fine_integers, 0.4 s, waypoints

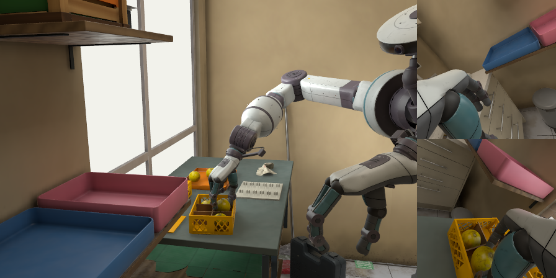R 679 -235 76, 3 3 -100, 82 58 4, 30, tips 22 23 153, 22 92 155, 9 56 79. L 536 489 273, 21 3 -98, -97 -13 -21, 59, tips 21 -18 154, 34 -97 155, 9 -98 155. Base. Camera 788 1089 574, -5 -98 -19, -100 5 -2
67891,-23531,7556,14388,27792,557,3020,2207,2322,15338,2177,9168,15478,883,5597,7880,53610,48871,27275,-22372,19587,-1995,5942,2079,-1793,15355,3393,-9742,15452,907,-9808,15458,0,0,0

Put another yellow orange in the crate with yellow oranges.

67904,-23541,7668,14386,27789,561,3287,2187,2079,15340,2168,9372,15488,885,5607,7883,53605,48871,27280,-22373,19587,-1996,5982,2080,-1804,15356,3390,-9840,15452,903,-9810,15453,0,-1,-1
